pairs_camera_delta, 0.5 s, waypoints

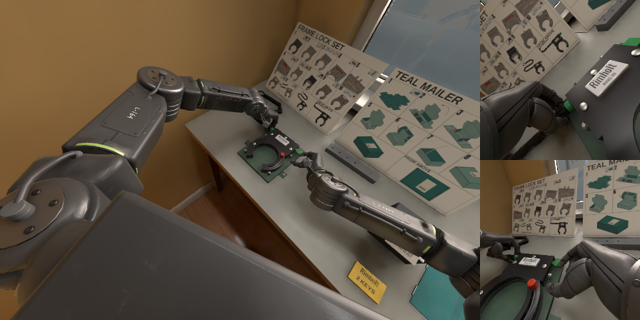R 205 -6 620, -48 -15 86, 78 -52 35, 21, tips 13 16 105, 13 62 105, 6 36 62, -8 34 56, -18 33 50. L 125 -139 756, 0 53 85, -82 48 -31, 11, tips 10 -28 104, 19 -53 105, 5 -51 106, -8 -36 47, -18 -35 43. Base. Camera 1368, 0 -54 -84

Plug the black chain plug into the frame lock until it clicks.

R: position x=+0 y=+0 z=+0 grip=+1 thumb thumb_x=+0 thumb_y=+0 thumb_z=+0 index index_x=+0 index_y=+0 index_z=+0 middle middle_x=+0 middle_y=+0 middle_z=+0 ring ring_x=+0 ring_y=+0 ring_z=+0 little little_x=+0 little_y=+0 little_z=+0 | L: position x=-1 y=+0 z=+0 rotation rx=+0.0 ry=+0.0 rz=+0.1 grip=+7 thumb thumb_x=+1 thumb_y=+4 thumb_z=+0 index index_x=+0 index_y=-4 index_z=-1 middle middle_x=+0 middle_y=-4 middle_z=+0 ring ring_x=+0 ring_y=+1 ring_z=+1 little little_x=+0 little_y=+0 little_z=+0 | base forward=+0 left=+0 turn_left=+0.0
